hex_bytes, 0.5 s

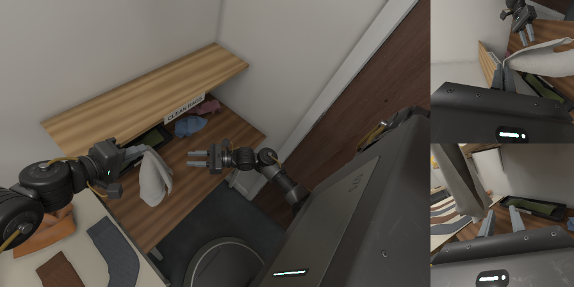R -6 682 390, -99 14 1, 1 -1 100, 31. L -136 478 290, 59 42 69, -34 90 -27, 2. Camera 868, 11 82 56, 99 -13 0

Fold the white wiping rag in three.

800800800800800800B78800800800800800800FFF
